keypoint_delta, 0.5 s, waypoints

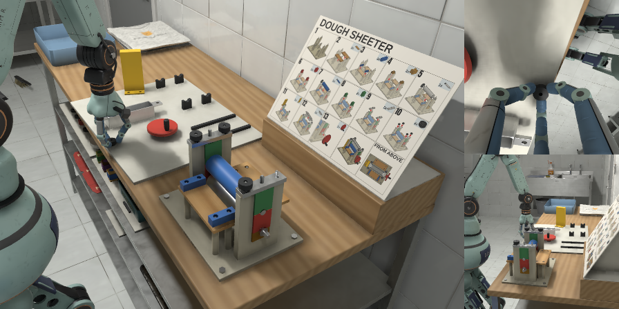R -325 632 999, 0 100 -1, -94 0 -33, 21, tips 0 -19 146, 16 9 146, -16 9 146. Base. Camera 660, 1 56 83, 100 -2 0

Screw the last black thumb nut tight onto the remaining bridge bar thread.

R503479499486500495513500505t500508497i490495495m511495495 B500500500
